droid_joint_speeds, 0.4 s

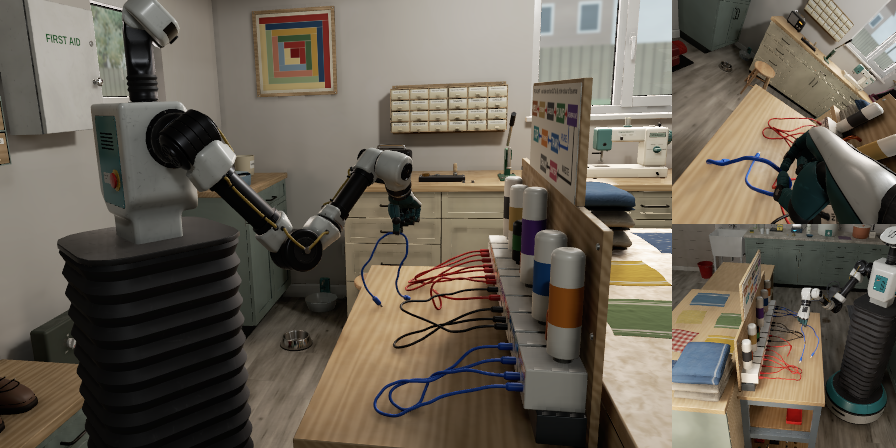R joints 33 12 99 31 -98 -22, 554 -239 226, 0 0 -100, 85 53 0, 0, tips 18 37 107, 19 50 108, 7 45 63, -10 43 56, -22 42 51. Torso joints 425. Base. Camera -482 -1272 593, 61 76 -22, 78 -63 -4

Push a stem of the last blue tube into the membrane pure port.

[-0.65, 0.43, 0.42, 0.37, 0.36, 0.12, 1.00, 0.000, 0.000, 0.000, 0.000, 0.000, 0.000, 0.000, 0.000, 0.000, 0.000, 0.000, 0.000, 0.000, 0.000, 0.000, 0.000, 0.000, 0.000, 0.000]
